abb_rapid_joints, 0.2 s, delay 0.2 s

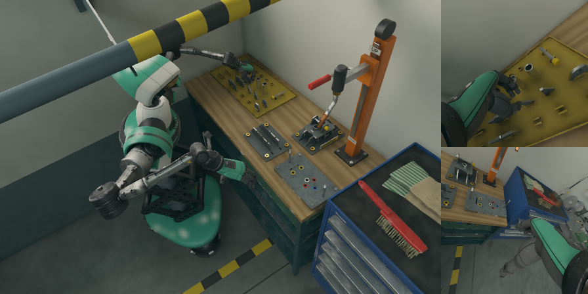R joints 53 113 -21 128 100 -64 30, 420 -355 278, 0 0 -100, 100 0 0, 96, tips 15 -12 123, 21 106 124, 4 106 125, -13 107 122, -28 104 102. L joints 73 93 -70 116 55 -63 64, 487 457 91, 0 0 -100, -86 -51 0, 16, tips 15 -31 124, 24 -62 125, 6 -62 125, -10 -40 66, -22 -39 60. Torso joints 192. Base. Camera 503 -985 1217, -12 64 -76, 99 1 -15
T_ROB_R: MoveAbsJ [52.8,113.2,-21.2,127.8,99.9,-63.9,30.2], vmax, fine, tool0;
T_ROB_R: g_MoveTo 96.0;
T_ROB_R: Set_thumb [14.9,-12.0,123.1];
T_ROB_R: Set_index [21.1,105.6,124.2];
T_ROB_R: Set_middle [3.9,106.3,125.3];
T_ROB_R: Set_ring [-12.6,106.7,121.6];
T_ROB_R: Set_little [-28.2,104.3,102.2];
T_ROB_L: MoveAbsJ [73.2,93.4,-69.6,115.8,55.0,-63.2,63.9], vmax, fine, tool0;
T_ROB_L: g_MoveTo 15.6;
T_ROB_L: Set_thumb [14.7,-31.3,124.0];
T_ROB_L: Set_index [24.2,-61.7,124.9];
T_ROB_L: Set_middle [6.2,-62.1,125.1];
T_ROB_L: Set_ring [-10.0,-39.8,66.1];
T_ROB_L: Set_little [-21.6,-38.7,59.9];
Set_torso [191.7];
Set_base [0.0,0.0,0.0];

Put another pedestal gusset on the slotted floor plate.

T_ROB_R: MoveAbsJ [52.8,113.2,-21.3,127.8,100.0,-63.9,30.2], vmax, fine, tool0;
T_ROB_L: MoveAbsJ [69.3,92.1,-72.6,115.2,49.8,-58.5,68.9], vmax, fine, tool0;
T_ROB_L: Set_thumb [14.7,-32.2,124.0];
T_ROB_L: Set_index [24.2,-61.8,124.9];
T_ROB_L: Set_middle [6.2,-61.2,125.1];
T_ROB_L: Set_ring [-10.1,-39.7,66.0];
T_ROB_L: Set_little [-21.4,-38.6,59.9];
Set_base [-0.2,-0.1,0.0];
